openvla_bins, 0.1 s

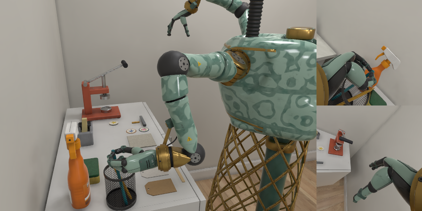R 95 -335 1163, 0 93 36, -86 -18 47, 81, tips 13 -10 103, 18 89 104, 3 90 105. L -116 120 613, -83 -13 54, 55 -39 74, 0, tips 14 -28 91, 16 -43 91, 6 -37 55. Camera 482, 0 -93 -36

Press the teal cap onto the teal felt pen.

128 128 128 128 128 128 255 128 128 128 128 128 128 128 128 128 128 128 128 126 127 130 1 128 128 128 128 128 128 128 128 130
